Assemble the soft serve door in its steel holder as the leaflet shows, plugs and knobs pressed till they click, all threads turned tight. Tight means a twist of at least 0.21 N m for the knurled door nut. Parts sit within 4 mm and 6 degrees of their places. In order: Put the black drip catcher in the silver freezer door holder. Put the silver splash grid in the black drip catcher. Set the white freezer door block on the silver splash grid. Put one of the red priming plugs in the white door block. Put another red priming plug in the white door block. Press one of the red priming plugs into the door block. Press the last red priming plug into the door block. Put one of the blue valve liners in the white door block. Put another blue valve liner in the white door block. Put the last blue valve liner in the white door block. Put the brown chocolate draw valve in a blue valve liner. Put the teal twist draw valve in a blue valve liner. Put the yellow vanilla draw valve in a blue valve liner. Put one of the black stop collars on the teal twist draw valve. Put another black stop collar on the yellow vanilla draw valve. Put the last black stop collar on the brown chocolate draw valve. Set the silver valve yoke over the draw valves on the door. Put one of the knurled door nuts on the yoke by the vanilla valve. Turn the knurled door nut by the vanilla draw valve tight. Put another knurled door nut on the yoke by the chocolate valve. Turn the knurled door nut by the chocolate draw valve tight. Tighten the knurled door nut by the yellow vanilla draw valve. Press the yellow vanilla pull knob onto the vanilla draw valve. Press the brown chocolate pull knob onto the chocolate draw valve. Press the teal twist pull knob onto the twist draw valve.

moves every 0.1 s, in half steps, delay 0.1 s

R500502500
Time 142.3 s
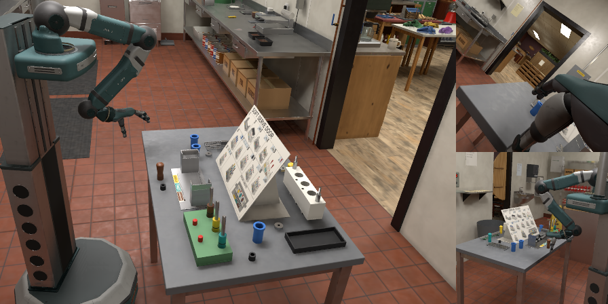C530 R410692635537588529574453548096t515488623i521606624m504606625e422596639

B495500500
B482500500
B466500500
B455500500
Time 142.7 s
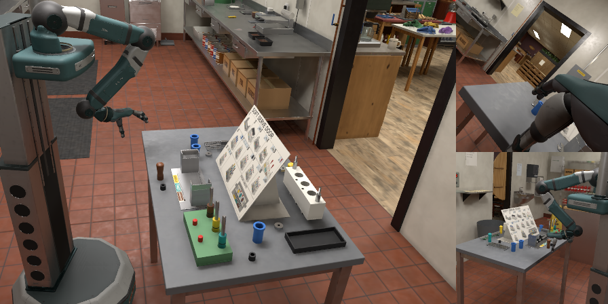C530 R406693636537588529574453548096t515488623i521606624m504606625e419596639

B452500500
B457500500
B470500500
B487500499
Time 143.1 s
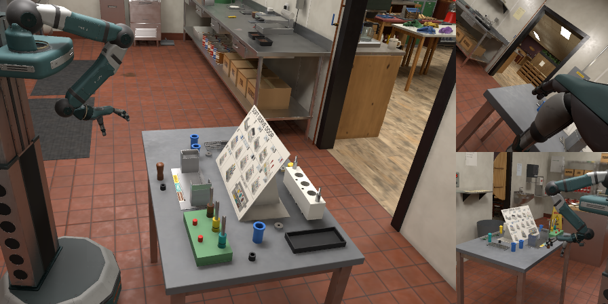C530 R386692636538588529574453548096t515488623i521606624m504606625e400596639

B498500495
B501500488
B501500480
B500500471
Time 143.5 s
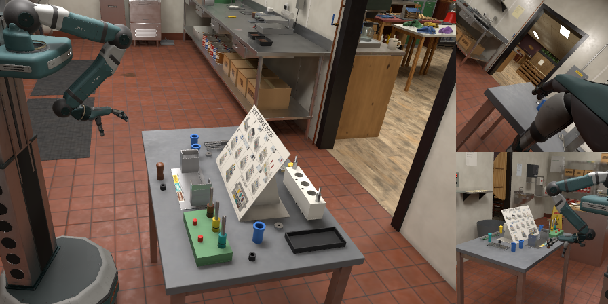C530 R386693634538588528575453546096t515488623i521606624m504606625e397596638

B500500463
B500500456
R501502497 B500500450
B500500443
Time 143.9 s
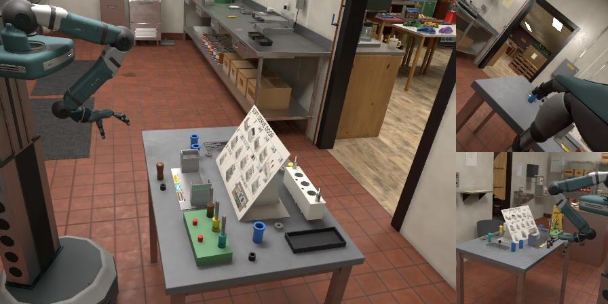C530 R390692626541588524580453537096t515488623i521606624m504606625e402596629

R499502498 B500500436
B500500431
R502502499 B500500427
B500500423
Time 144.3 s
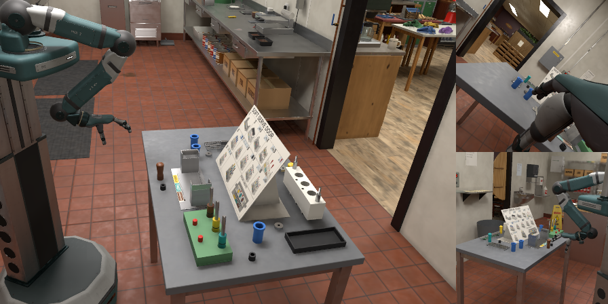C530 R395692611545588515586453521096t515488623i521606624m504606625e407596612

B500500419
B500500417
B500500416
B500500415
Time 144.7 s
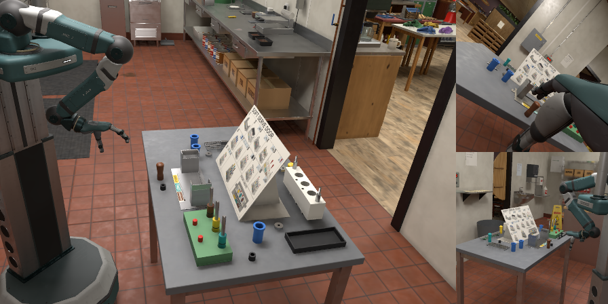C530 R397692591547588504588453500096t515488623i521606624m504606625e409596590

B500500415
B500500416
B500500417
B500500419
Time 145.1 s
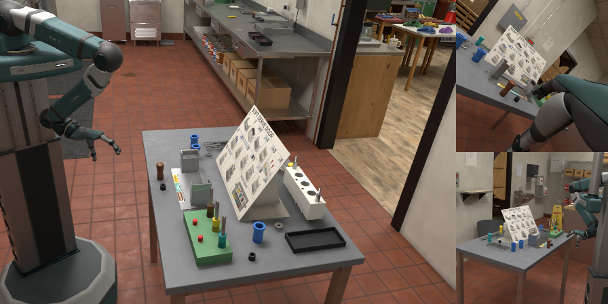C530 R394692570547588492585453478096t515488623i521606624m504606625e405596567

B500500423
B500500427
B500500432
B500500437
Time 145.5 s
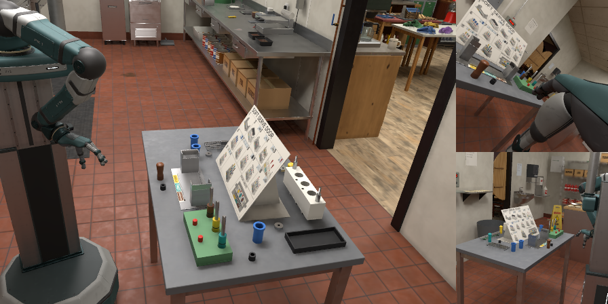C530 R387692553544588482578453460096t515488623i521606624m504606625e397596546

B500500443
B500500450
B500500457
B500500464
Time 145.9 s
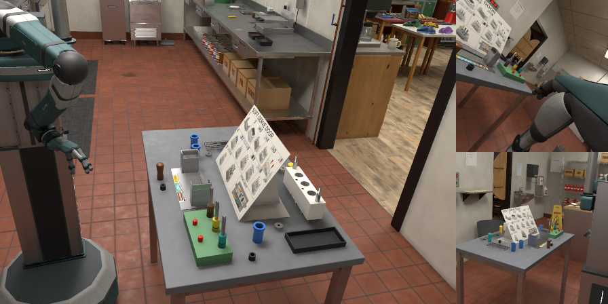C530 R379692542540588475571453447096t515488623i521606624m504606625e388596533

R500502500 B500500471
B500500480
B500500488
R500502502
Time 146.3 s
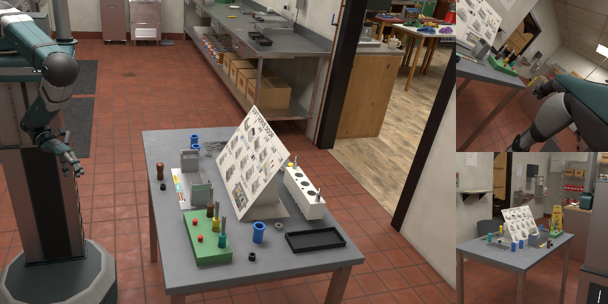C530 R375692537538588472567453442096t515488623i521606624m504606625e382596527

hold
hold
hold
E503500
E519500
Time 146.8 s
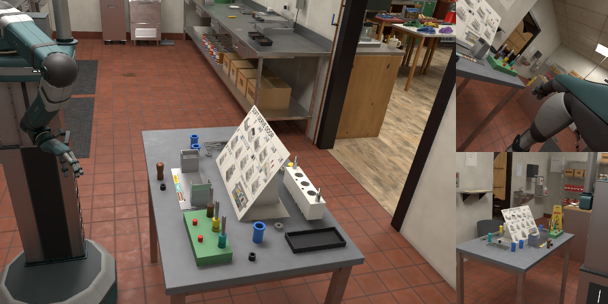C530 R375692537538588472566453442096t515488623i521606624m504606625e382596526

E545501
E578502
E608502
E634503
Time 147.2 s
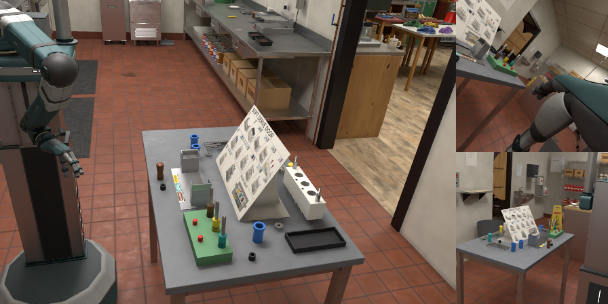C530 R375692537538588472566453442096t515488623i521606624m504606625e382596526

E650503
E657503
E653503
E639503
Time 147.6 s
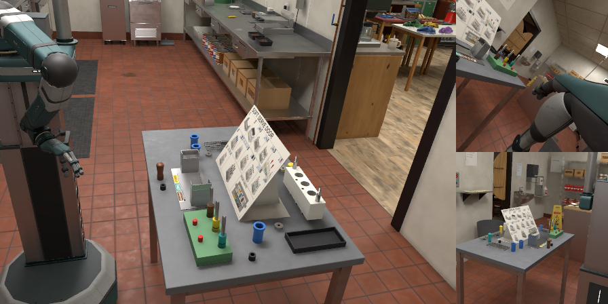C530 R375692537538588472566453442096t515488623i521606624m504606625e382596526

E617503
E586502
E551501
hold
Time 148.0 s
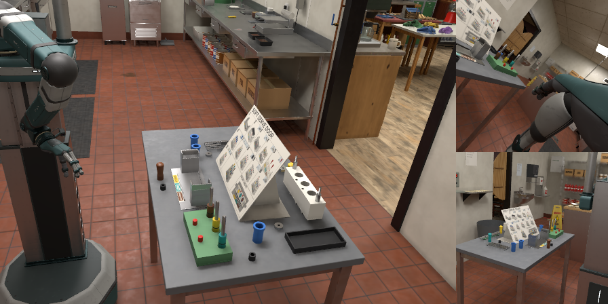C530 R375692537538588472566453442096t515488623i521606624m504606625e382596526

hold
hold
hold
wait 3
R500508500
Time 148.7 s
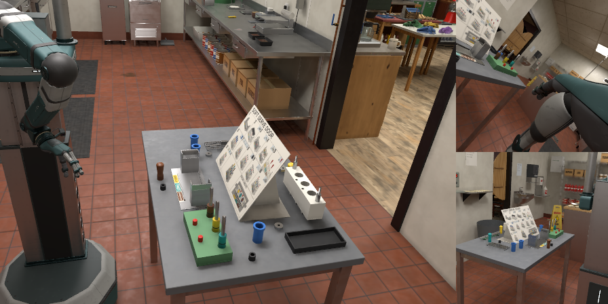C530 R375692537538588472566453442096t515488623i521606624m504606625e382596526

R500518500e500516500
R500528500e500526498
R500538500e500536498
R500546500e498544500
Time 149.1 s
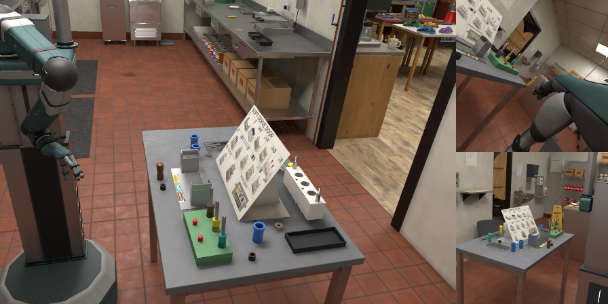C530 R375697537538588472566453442096t515488623i521606624m504606625e382600526

R500554500e498550500
R500552500e498548500
R498542500e500542500
R498542500e500540500
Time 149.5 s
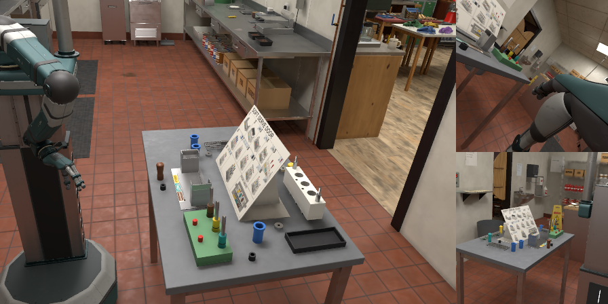C530 R375707537538588472566453442096t515488623i521606624m504606625e381610526

R500540500e500538500
R500540500e500538500
R500540500e500538500
R500540500e500538500
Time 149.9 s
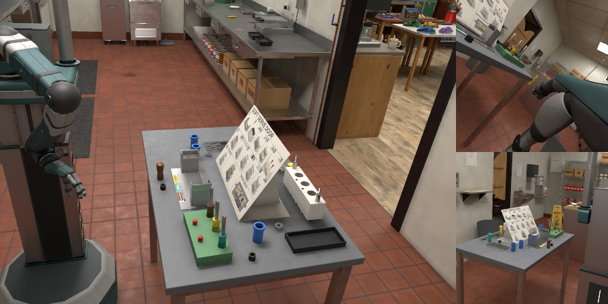C530 R375715537538588472566453442096t515488623i521606624m504606625e381618526

R500540500e500538500
R500538500e500538500
R500540500e500540500
R500544500e500542500
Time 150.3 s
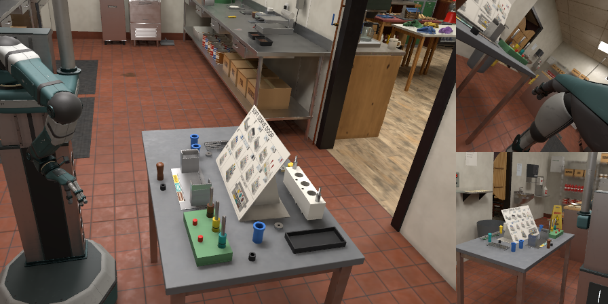C530 R375723537538588472566453442096t515488623i521606624m504606625e381626526

R498544500e500542500
R498542500e500540500
R500538500e500538500
R500542500e500540500
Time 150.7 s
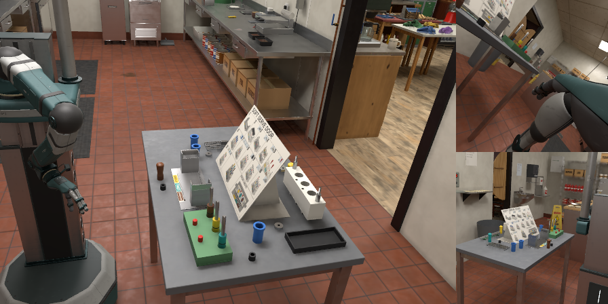C530 R375732537538588472566453442096t515488623i521606624m504606625e381635526

R500542500e500540500
R500540500e500538500
R500536500e502534498
R500528500e502530498
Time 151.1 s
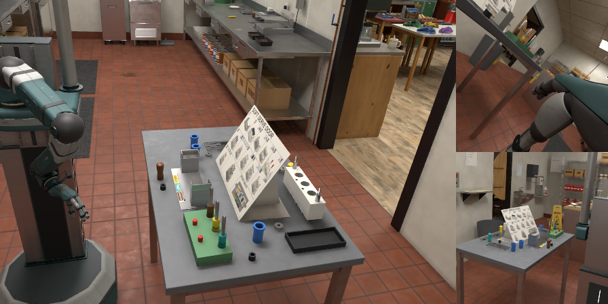C530 R375740537538588472566453442096t515488623i521606624m504606625e381643526

R500518500
hold
hold
hold
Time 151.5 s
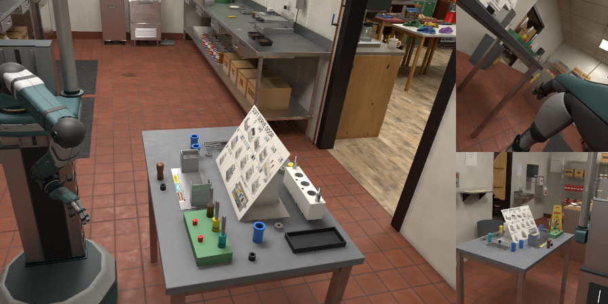C530 R375743537538588472566453442096t515488623i521606624m504606625e382647526

hold
R512490489503500503500
R530474477504500507500
R556452459508498510500
R577434444511498514500
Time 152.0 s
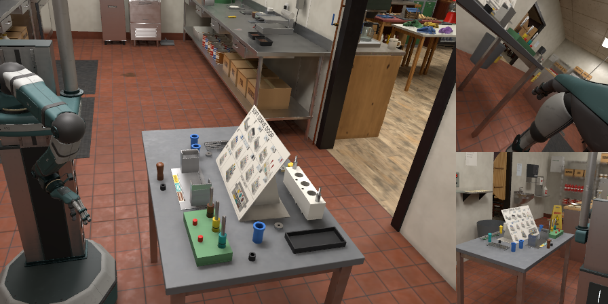C530 R378741535536589474568455441096t515488623i521606624m504606625e383640525

R586422437512496518500
R588414445511494522500
R586404472510486524500
R581396504508478525500
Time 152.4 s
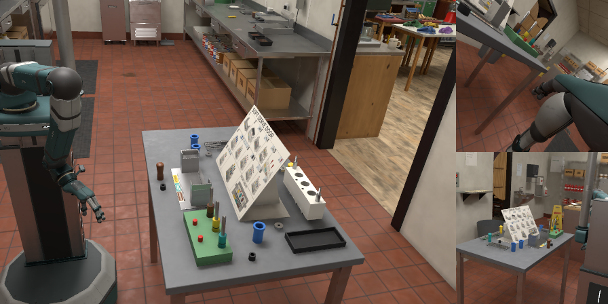C530 R395725523525595482574469441096t515488623i521606624m504606625e383602528

R567396542503470524500
R553400572501464522500
R546404586499460523500
R545406588499460521500
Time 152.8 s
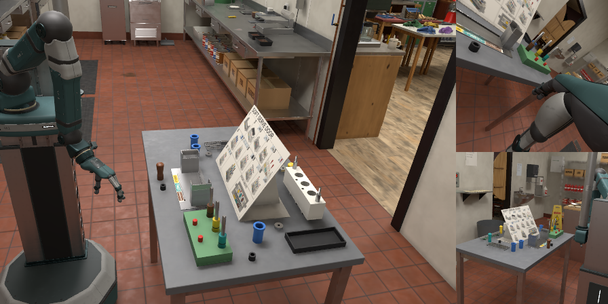C530 R409703531511599488589485457096t515488623i521606624m504606625e373568547

R539416583498464519500
R535430572499468515500
R526452553498478511500
R518472535499486506500
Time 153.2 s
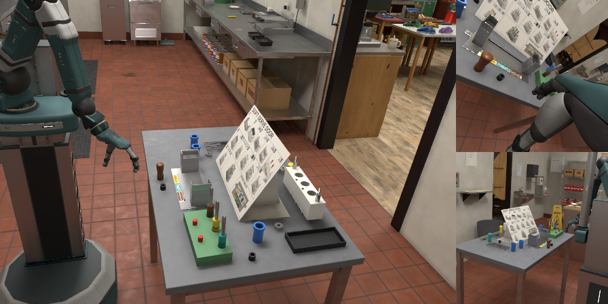C530 R416685547501599487598497483096t515488623i521606624m504606625e358551564

R510488518
hold
R501502504
hold
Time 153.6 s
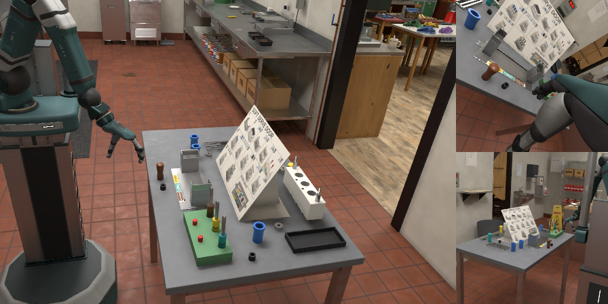C530 R418681551499599487599500489096t515488623i521606624m504606625e354548568

hold
hold
R500504500
hold
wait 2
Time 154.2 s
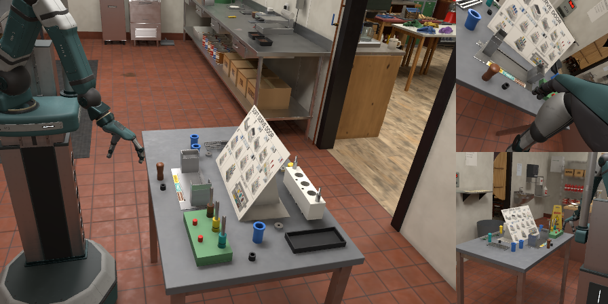C530 R418681552499599487599499489096t515488623i521606624m504606625e355549568

R500502502 B501500499
B505500500
B511500500
B518500501
B524500502
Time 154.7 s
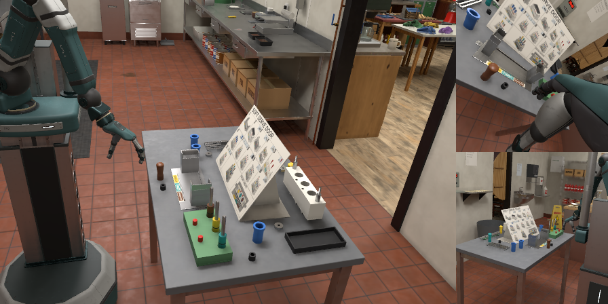C530 R419681550499599487599499489096t515488623i521606624m504606625e355549566

B530500503
B535500503
B540500503
B545500503
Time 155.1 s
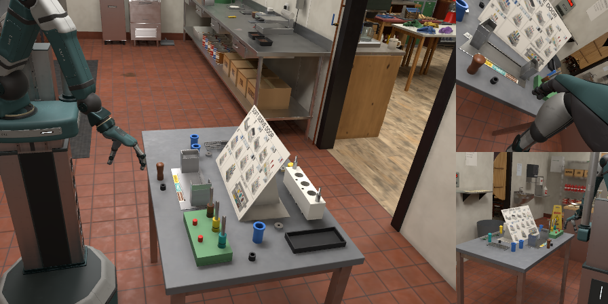C530 R422681539499599487599499489096t515488623i521606624m504606625e359549554

B551500504
B555500504
B559500504
B563500505
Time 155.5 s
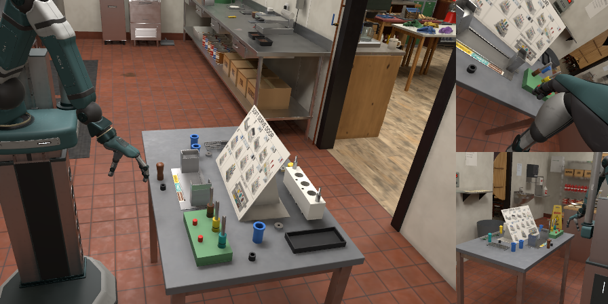C530 R428681519499599487600499490096t515488623i521606624m504606625e364549534

B566500505
B568500505
B571501505
B573501506
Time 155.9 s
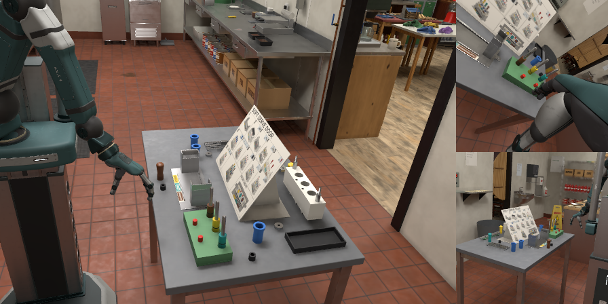C530 R436681494499599487600499492096t515488623i521606624m504606625e373549508

B575500504
B576500504
B576501506
B575501506
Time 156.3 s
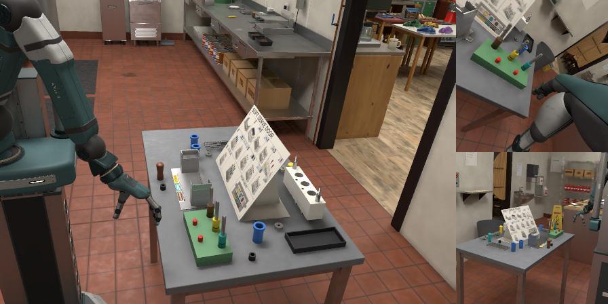C530 R446681465500599487600499493096t515488623i521606624m504606625e382549479

B575500504
B574500504
B572501505
B570501506
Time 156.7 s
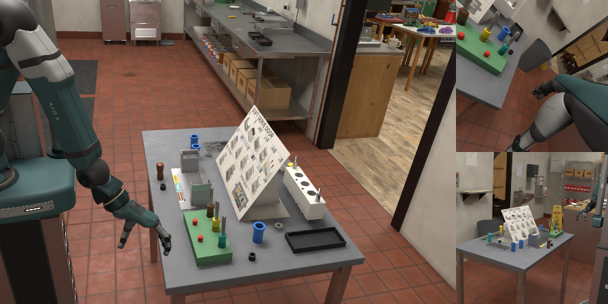C530 R457681437500599487600499495096t515488623i521606624m504606625e393549449

B568500504
B564500503
B561500504
B557500505
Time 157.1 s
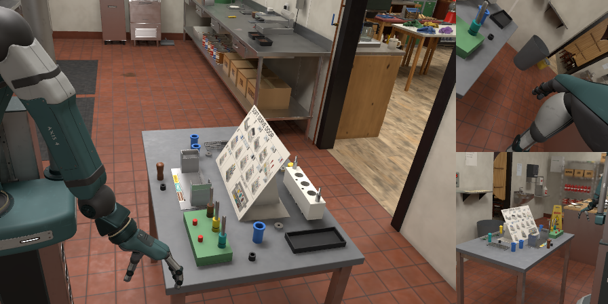C530 R467681411500599487600499496096t515488623i521606624m504606625e402549422

B553500504
B548500504
B543500503
B538500503
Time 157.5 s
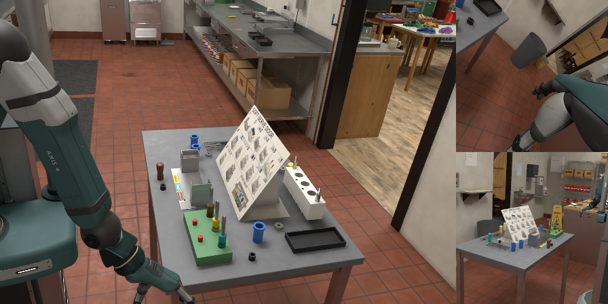C530 R475681391500599487600500497096t515488623i521606624m504606625e410549401

B533500503
B527500502
B521500501
B515500501
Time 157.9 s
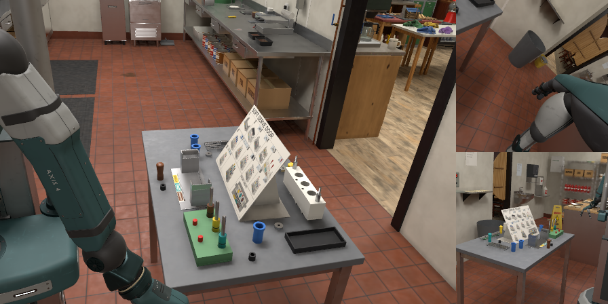C530 R480681378500599487600500498096t515488623i521606624m504606625e415549388

B509500501
B504500501
B503500504
B507500511
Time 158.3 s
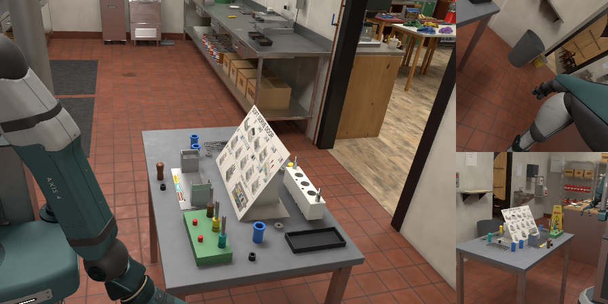C530 R481681374500599487600499498096t515488623i521606624m504606625e417549384

B513500519
B518501526
R500504500500498502500 B522501534
R500502502 B526501540
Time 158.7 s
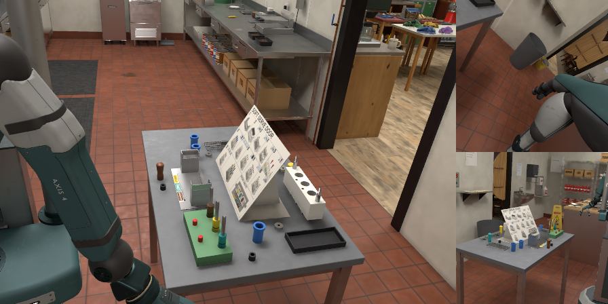C530 R485681375501599487600499504096t515488623i521606624m504606625e420549382

R500502500500500500500 B531501546
R502502498 B535502552
B539502559
R500502502 B542503563
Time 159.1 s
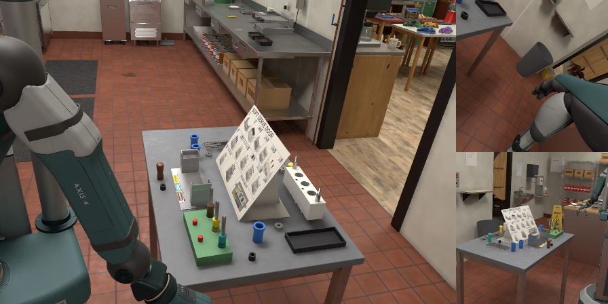C530 R493681379502599487598500517096t515488623i521606624m504606625e428549377

B546503568
B548503571
B551504575
B553504580
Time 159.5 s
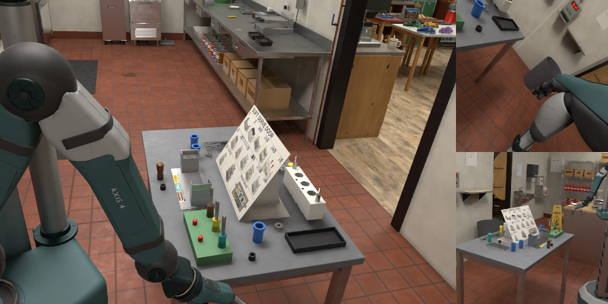C530 R504681386505599488593500536096t515488623i521606624m504606625e441549371

B555504581
B556505583
B557505585
R501502503 B557505584
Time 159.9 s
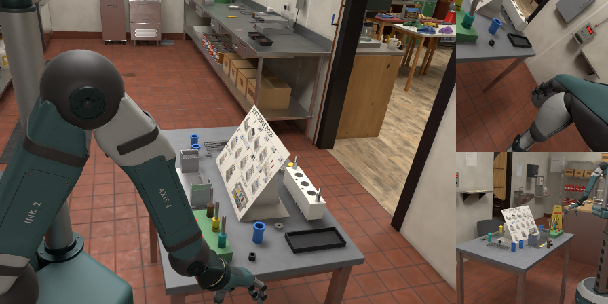C530 R515681397507599490581500558096t515488623i521606624m504606625e458549367

B557505584
B557505584
B556505582
B554505581
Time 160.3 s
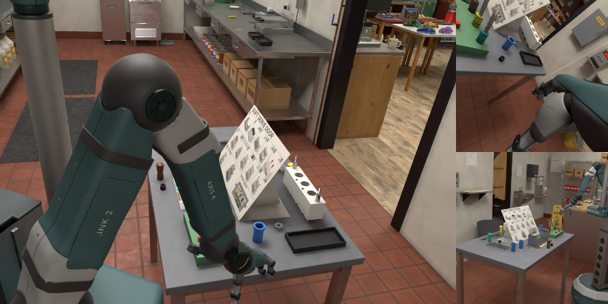C530 R524681412510599492564500577096t515488623i521606624m504606625e476549368

B553505578
B551504575
B548504570
B546504567
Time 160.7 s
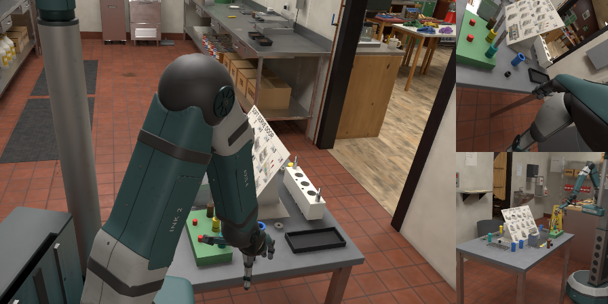C530 R529681427511599494544500590096t515488623i521606624m504606625e492549373

B543503563
R500502500 B539503557
B535503551
B531502544
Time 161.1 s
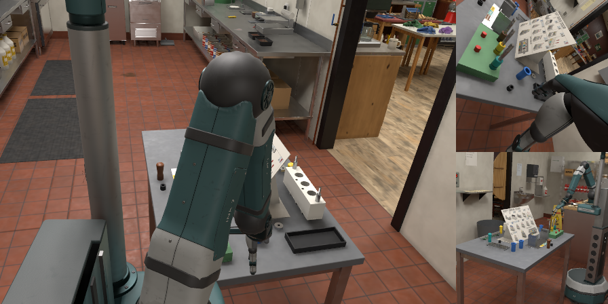C530 R529681440512599497526500597096t515488623i521606624m504606625e504549380

B527502536
B523502530
R499502498 B518501523
B513501516
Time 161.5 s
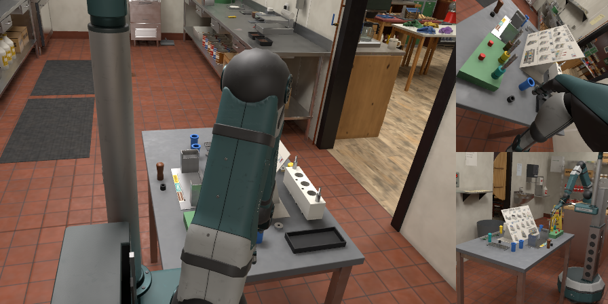C530 R528681449513599498513500599096t515488623i521606624m504606625e511549386

R501502498 B508501511
hold
B505501502
B512501502
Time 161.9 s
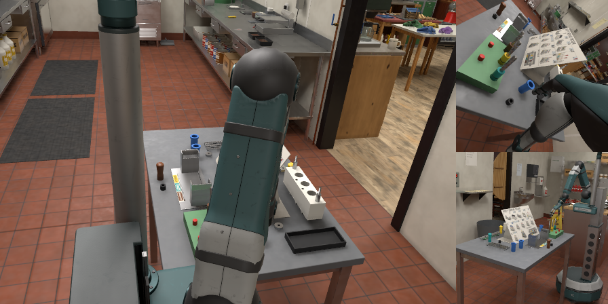C530 R530681451513599499510500599096t515488623i521606624m504606625e514549388

B523501500
B533501495
R502502502 B542500492
B550500490
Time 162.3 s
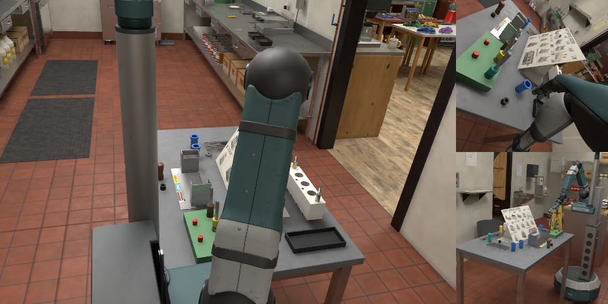C530 R535681454513599499508500600096t515488623i521606624m504606625e522549391

B557499491
B563499491
B567499492
B569498494
